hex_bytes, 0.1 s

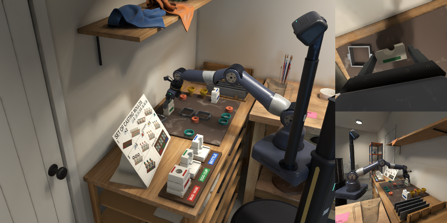R -3 972 1790, -31 94 15, 43 0 90, 92. Base. Camera 1050, 0 50 87, 100 1 0

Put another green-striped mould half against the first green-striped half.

8097FD7F9800800800874800800800
